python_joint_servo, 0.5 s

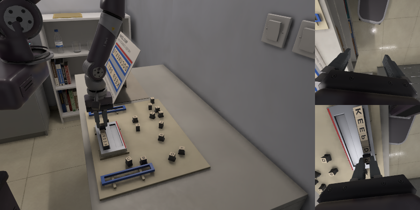R joints 61 44 47 116 0 -26 -76, 148 -346 884, 0 0 -100, -26 96 0, 17. L joints -35 22 36 98 0 24 35, 350 -16 1031, 0 0 -100, 0 100 0, 94. Torso joints 864. Base. Camera -559 -495 1381, 86 -8 -51, -9 -100 2
right.servo_j([1.064, 0.764, 0.816, 2.021, -0.009, -0.459, -1.323])
right.gripper.move(0.017)
left.servo_j([-0.613, 0.388, 0.627, 1.711, 0.000, 0.417, 0.613])
left.gripper.move(0.094)
torso.move(0.864)
base.move(0.000, 0.000, 0.000)

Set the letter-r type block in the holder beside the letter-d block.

right.servo_j([1.087, 0.779, 0.828, 2.013, -0.008, -0.476, -1.356])
right.gripper.move(0.012)
